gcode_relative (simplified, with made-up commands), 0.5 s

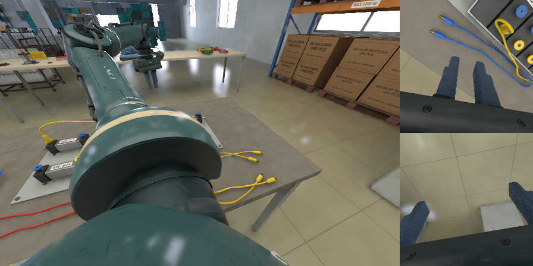R 335 -471 266, 34 0 -94, 0 100 0, 110. L 97 762 186, 2 -6 -100, -90 -43 1, 21. Base. Head 68 39. Camera 62 79 418, 29 72 -63, 93 -38 0

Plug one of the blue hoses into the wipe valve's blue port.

T2 G91 G1 X18.1 Y11.2 Z-4.4 A6.1 B2.7 C-19.2 S21.1
